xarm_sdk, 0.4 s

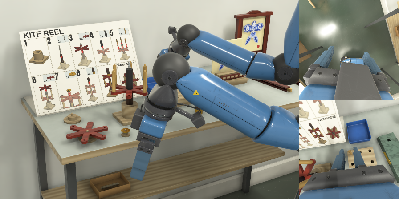R 515 -491 128, 34 -57 -74, -86 -51 0, 28. L 561 171 155, 26 -4 -97, -14 -99 0, 94. Base. Camera 525 1033 675, 2 -92 -40, -100 -3 1
right.set_servo_cartesian([515.2, -491.4, 128.1, -179.8, -41.9, -59.7])
right.set_gripper_position(256)
left.set_servo_cartesian([561.3, 170.9, 154.5, 179.8, -15.1, -8.1])
left.set_gripper_position(850)
base.move(0.0, 0.0, 0.0)

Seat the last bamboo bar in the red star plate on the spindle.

right.set_servo_cartesian([518.0, -494.5, 116.3, -179.8, -41.9, -59.7])
base.move(-0.1, 0.1, 0.0)
